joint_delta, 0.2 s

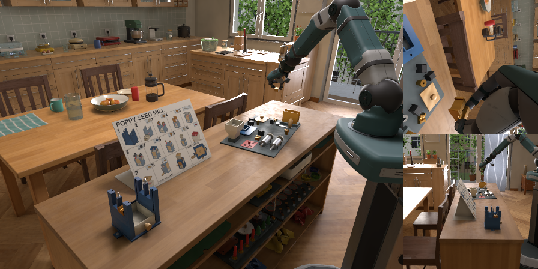R joints 71 39 94 0 -53, 261 -649 1071, -34 -48 -80, 85 -52 -5, 9, tips 15 30 124, 15 63 126, 6 44 64. Torso joints 739. Base. Camera 522 883 1474, 9 -91 -42, -100 -10 1

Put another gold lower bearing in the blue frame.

R467465477559501491t500510497i502489497m500501498 B500500500
